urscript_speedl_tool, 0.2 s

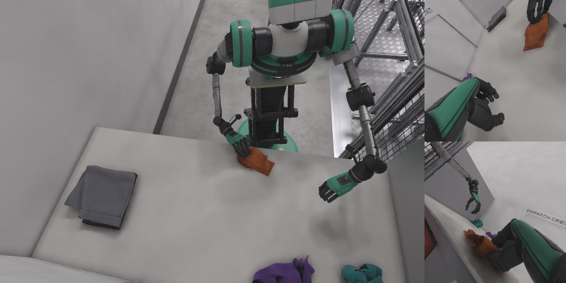R 94 1074 536, 46 58 -67, 33 -81 -48, 5, tips 14 29 123, 21 49 125, 3 49 127, -13 48 122, -28 49 109. L 415 1020 312, -2 99 -12, 96 6 28, 34, tips 15 -22 124, 21 -71 125, 4 -71 125, -13 -72 122, -28 -74 109. Base. Camera 1950, -7 87 49, 100 8 0

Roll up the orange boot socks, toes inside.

speedl(in_tool([0.000, 0.000, 0.000, 0.00, 0.00, 0.00]), a=5) # right
rq_move(255) # right
set_thumb([-0.008, -0.060, 0.036]) # right
set_index([0.008, 0.061, 0.031]) # right
set_middle([-0.006, 0.056, 0.018]) # right
set_ring([-0.001, 0.028, 0.001]) # right
set_little([-0.006, 0.027, 0.003]) # right
speedl(in_tool([0.000, 0.000, 0.000, 0.00, 0.00, 0.00]), a=5) # left
rq_move(165) # left
set_thumb([0.000, 0.000, 0.000]) # left
set_index([0.000, 0.000, 0.000]) # left
set_middle([0.000, 0.000, 0.000]) # left
set_ring([0.000, 0.000, 0.000]) # left
set_little([0.000, 0.000, 0.000]) # left
set_base([0.000, 0.000, 0.00])
